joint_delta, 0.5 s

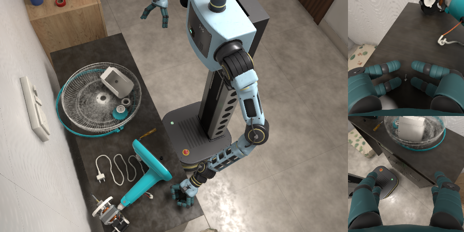R joints -54 -3 65 131 -94 93 -173, 158 -389 994, 49 41 -77, 63 -77 -1, 112, tips 19 -66 131, 19 66 131, -19 66 131, -19 -66 131. L joints -16 49 -25 72 -61 -17 -144, 403 500 766, 75 24 -62, 30 -95 0, 17, tips 19 16 109, 19 -17 109, -19 -16 109, -19 17 109. Torso joints 836. Camera 596 772 2234, -22 -42 -88, -92 39 4

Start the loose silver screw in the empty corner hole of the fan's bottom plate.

R500500500501500500500500i500500500m500500500r500500500 L506491502487484506508501t500500500i500500500m500500500r500500500
